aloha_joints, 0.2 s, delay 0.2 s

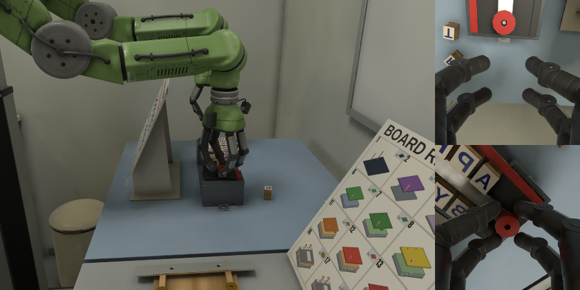R joints -11 -13 50 57 142 115 -163, 475 -125 93, 0 0 -100, 71 -71 0, 12, tips 19 -14 146, 18 14 147, -18 14 147, -18 -14 146. L joints -5 -23 70 48 39 -118 46, 469 166 131, -1 0 -100, -100 -4 1, 33, tips 19 24 146, 18 -25 147, -18 -24 146, -18 24 147. Torso joints 829. Base. Camera 374 -883 434, 11 93 -36, 99 -11 2
[-0.083, -0.396, 1.221, 0.837, 0.688, -2.051, 0.809, 0.26, 0.019, 0.024, 0.146, 0.018, -0.025, 0.147, -0.018, -0.024, 0.146, -0.018, 0.024, 0.147, -0.184, -0.227, 0.874, 0.998, 2.470, 2.015, -2.840, 0.10, 0.019, -0.014, 0.146, 0.018, 0.014, 0.147, -0.018, 0.014, 0.147, -0.018, -0.014, 0.146, 0.829, 0.000, 0.000, 0.000]

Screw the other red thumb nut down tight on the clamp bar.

[-0.083, -0.396, 1.221, 0.837, 0.688, -2.051, 0.809, 0.26, 0.019, 0.024, 0.146, 0.018, -0.026, 0.146, -0.018, -0.024, 0.146, -0.018, 0.024, 0.147, -0.184, -0.227, 0.874, 0.998, 2.470, 2.015, -2.837, 0.00, 0.019, -0.006, 0.146, 0.018, 0.006, 0.147, -0.018, 0.006, 0.147, -0.018, -0.007, 0.146, 0.829, 0.000, 0.000, 0.000]
